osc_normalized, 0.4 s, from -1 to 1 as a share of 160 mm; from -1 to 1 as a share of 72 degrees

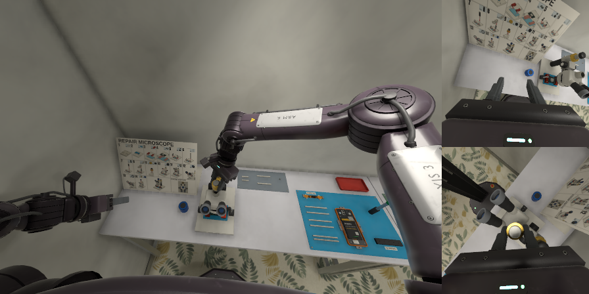R 445 54 273, -22 23 -95, 72 69 1, 33. L 341 394 285, 52 -18 -83, 11 -95 28, 49. Base. Head 5 48. Camera 134 12 837, 67 6 -74, 9 -100 0

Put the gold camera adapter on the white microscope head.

[0.007, 0.021, -0.084, 0.009, -0.002, 0.018, 1.00, 0.000, -0.004, 0.002, 0.000, 0.000, 0.000, 0.11, 0.000, 0.000, 0.000, 0.000, 0.000]
